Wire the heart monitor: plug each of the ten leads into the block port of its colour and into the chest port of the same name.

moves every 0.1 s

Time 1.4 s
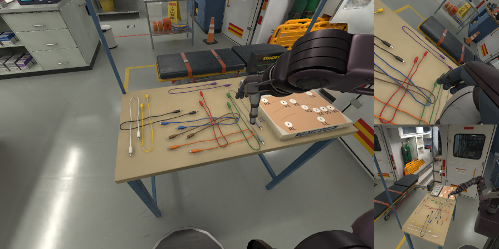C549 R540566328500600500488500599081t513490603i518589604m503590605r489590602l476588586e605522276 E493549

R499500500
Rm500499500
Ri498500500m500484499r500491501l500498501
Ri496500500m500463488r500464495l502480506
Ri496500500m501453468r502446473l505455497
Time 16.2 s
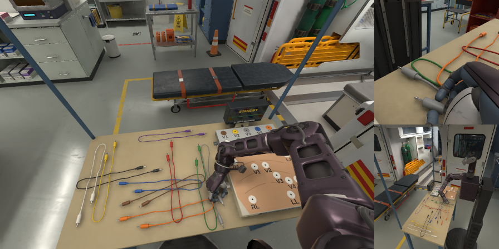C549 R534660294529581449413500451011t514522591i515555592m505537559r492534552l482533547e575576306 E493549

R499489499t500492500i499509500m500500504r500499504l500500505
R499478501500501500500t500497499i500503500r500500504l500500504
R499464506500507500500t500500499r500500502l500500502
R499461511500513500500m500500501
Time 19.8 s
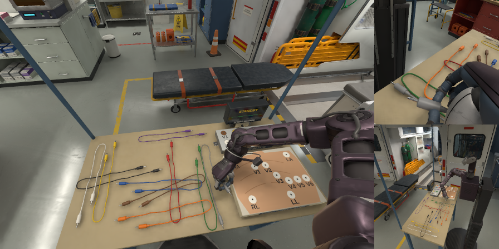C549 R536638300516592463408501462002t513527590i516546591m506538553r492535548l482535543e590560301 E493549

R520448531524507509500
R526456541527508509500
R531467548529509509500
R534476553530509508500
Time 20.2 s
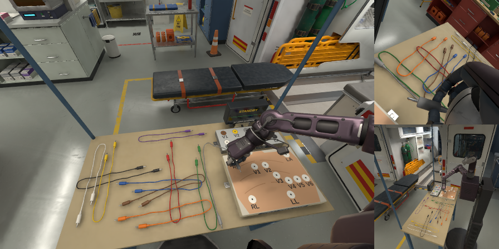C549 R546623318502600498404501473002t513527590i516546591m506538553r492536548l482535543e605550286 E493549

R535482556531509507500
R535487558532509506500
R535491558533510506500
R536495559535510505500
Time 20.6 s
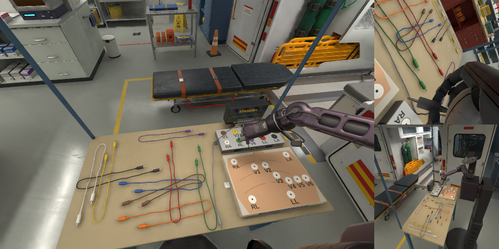C549 R558618339495594534401501484002t513527590i516546591m506538553r492536548l482535543e610551276 E493549

R535498559535510504500
R533503558534510503500
R530510555532509502500
R526521550528508502500
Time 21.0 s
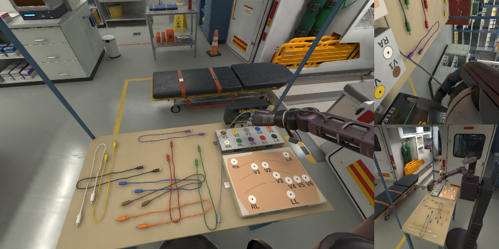C549 R573618365498566575400500498002t513527590i516546591m506538553r492536548l482535543e609557276 E493549

R519532541521507502500
R512540529515505503500
R506543517509504502500
R501540507
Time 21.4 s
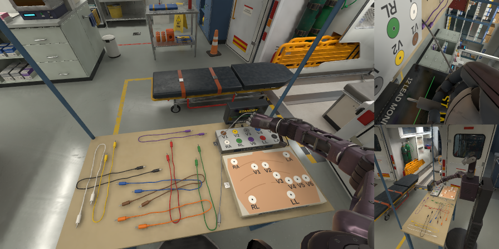C550 R578632376502551586400497504002t513527590i516546591m506538553r492536548l482535543e602573281 E493549

R498531501502501500500
R498519499
R498509498
hold
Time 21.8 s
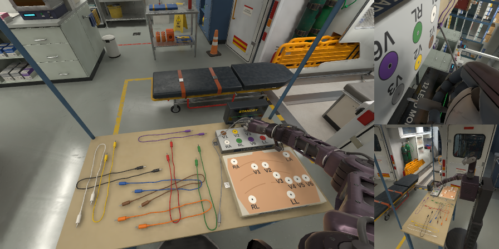C549 R578639377502550587400497504002t513527590i516546591m506538553r492536548l482535543e598580283 E493549

hold
hold
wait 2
R499501503497500504500
R498503507495500508500
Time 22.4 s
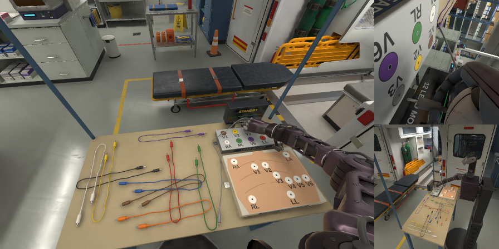C549 R578639377500552585400494504002t513527590i516546591m506538553r492536548l482535543e597580284 E493549

R498504508494499509500
R497503506496499507500
R498501503498500504500
hold
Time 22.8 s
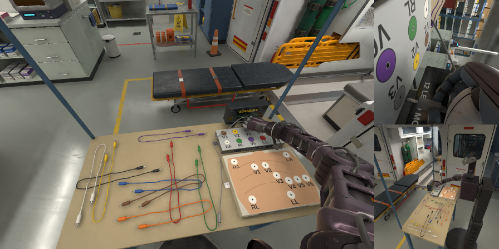C550 R577641379495556583401486504002t513527590i516546591m506538553r492536548l482535543e592582289 E493549

hold
hold
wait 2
R499501499
R499503498499500501500
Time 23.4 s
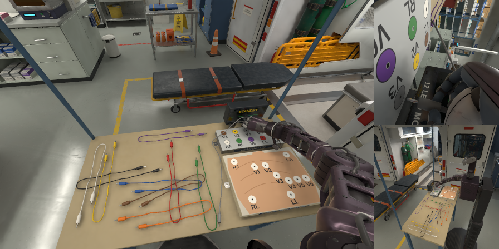C549 R577641379495556583401486504002t513527590i516546591m506538553r492536548l482535543e592583289 E493549

R499504498
R499505499t505517490i503485490r500501499
R499505499
R499504499
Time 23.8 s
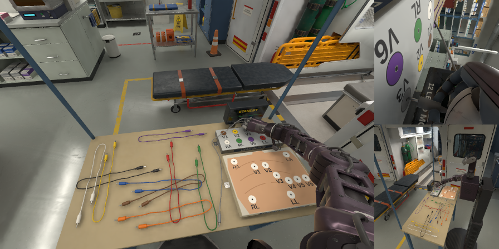C549 R577643379495557582401485504002t514527590i516546591m506538553r492536547l482535543e590584290 E493549

R499502497
R499502495
R499503496
R499504497
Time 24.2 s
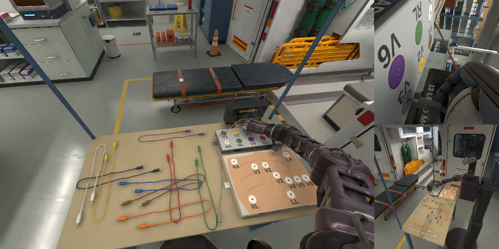C549 R577643379495557582401485504002t513527590i516546591m506538553r492536547l482535543e591584290 E493549

Rt504517490i504484489
hold
hold
R498500499
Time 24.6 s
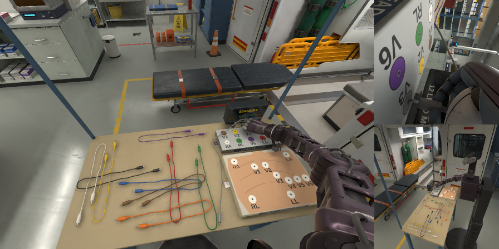C549 R577643379495556582401484504002t513527590i516546591m506538553r492536547l482535543e591584290 E493549

R498497499
R499496500
hold
R500498500
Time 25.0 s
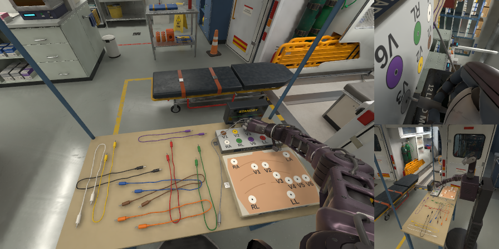C550 R577643378495557582401485504002t514527590i516546591m506538553r492536547l482535543e591583288 E493549

R500500500
R500501500
R499502499
R499503499
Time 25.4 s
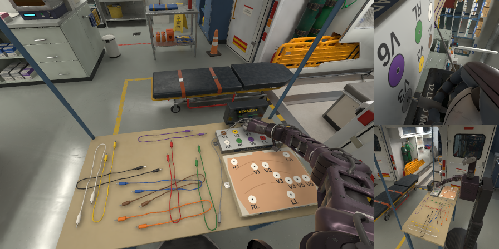C549 R577643379495557582401485504002t514527590i516546591m506538553r492536547l482535543e591584289 E493549

R499505498
hold
R499505499
hold
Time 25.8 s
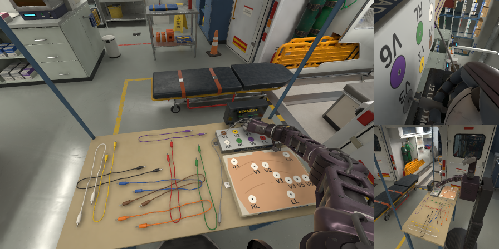C549 R578644379495556582401484504002t513528590i516546591m506538553r492536547l482535543e590585290 E493549

hold
hold
R499500499
R499495499
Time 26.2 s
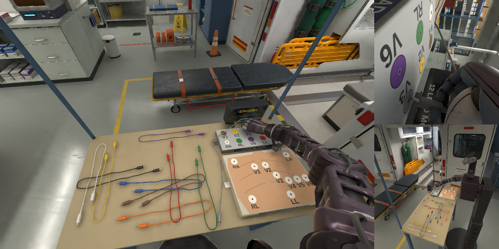C549 R578643379495557582401485504002t513528590i516546591m506538553r492536547l482535543e590584290 E493549

R499491498
R499488498
R499491497
R499495498
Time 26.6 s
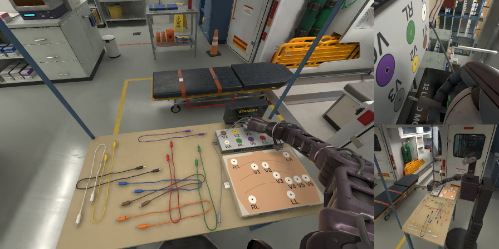C549 R577640378495557582401485504002t514527590i516546591m506538553r492536547l482535543e593582287 E493549

hold
hold
hold
hold
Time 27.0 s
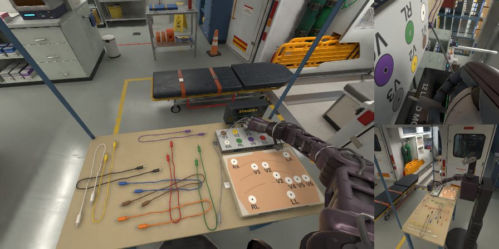C549 R577640378495557582401485504002t514527590i516546591m506538553r492536547l482535543e594582287 E493549

R499502500503500496500e499499502
R499505501505500493500
R499506501505500493500
R499505500503500495500
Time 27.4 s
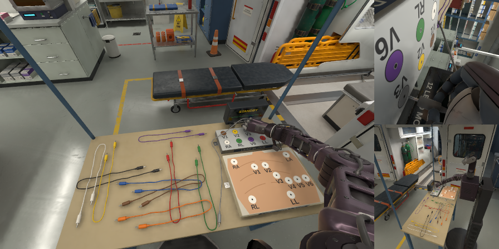C549 R578642379499553585400492504002t514527590i516546591m506538553r492536547l482535543e593582288 E493549

hold
hold
R498499499500501499500
hold
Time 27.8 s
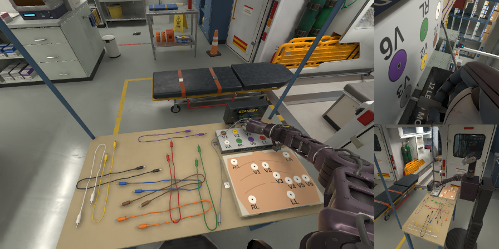C549 R578642379500552585400494504002t514527590i516546591m506538553r492536547l482535543e593582287 E493549

R499499499
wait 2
R499501499
R499502499
R499503499500499501500
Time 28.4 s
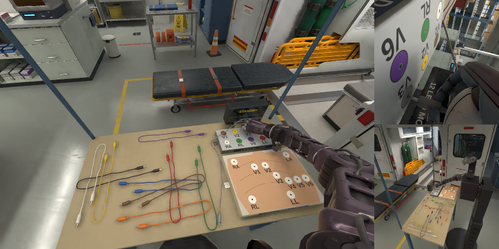C549 R578643379501552585400494504002t514527590i516546591m506538553r492536547l482535543e593583287 E493549

R499503499
R499501497500500500500
R499501497
R499501497
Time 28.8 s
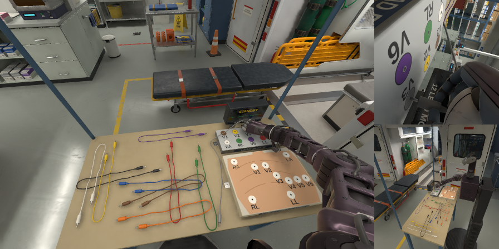C549 R578644378500552585400493504002t514527590i516546591m506538553r492536547l482535543e593583287 E493549

R499502498
hold
hold
hold
R500502499t504521488i505481486
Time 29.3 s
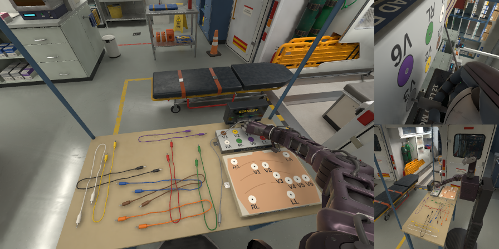C549 R578644378500552585400493504002t513527590i516546591m506538553r492536547l482535543e593584287 E493549

R500504499i505480485
R500506499t504522487
R500508499
R500510499499500500500
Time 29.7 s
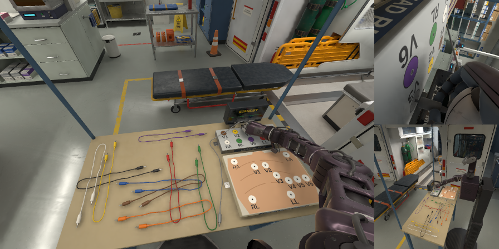C549 R578646378500552586400493504002t512528590i515547592m506538553r492536547l482535543e591585288 E493549

R501510499
R501508500
hold
hold
